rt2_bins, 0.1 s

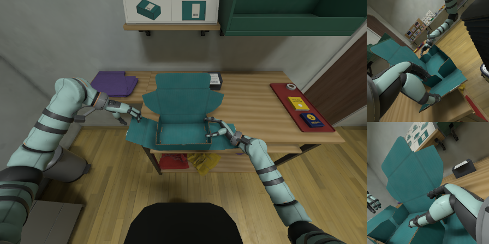R 476 -106 855, 0 99 -14, 99 2 12, 72, tips 20 0 106, 18 84 106, 6 85 106. L 473 216 906, -2 -16 -99, -13 98 -16, 45, tips 13 -10 105, 17 -68 106, 4 -68 106. Base. Head 0 43. Camera 165 1 1312, 60 0 -80, 0 -100 0

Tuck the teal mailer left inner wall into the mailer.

0 128 128 128 128 128 128 7 128 128 128 128 128 128 128 128 128 129 141 125 127 126 123 111 128 128 128 128 128 128 128 128 128 128 128 128 128 128
